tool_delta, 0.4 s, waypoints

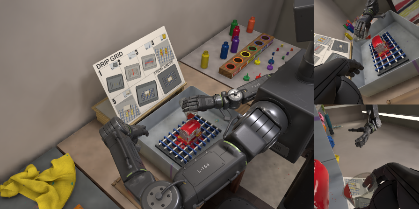R 134 912 897, -79 58 20, -59 -65 -48, 40, tips 13 12 105, 18 64 105, 3 65 105, -11 64 102, -23 74 92. L -70 858 662, 0 100 0, -49 0 -87, 81, tips 12 21 98, 18 -99 98, 3 -99 99, -10 -100 96, -24 -97 79. Base. Camera 1060, 0 70 71, 100 0 0

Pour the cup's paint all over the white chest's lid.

R499499498498495496485t500513499i500494499m500496499r500499500 L500500500500500500500t500500500i500500500m500500500r500500500l500500500 B500500500
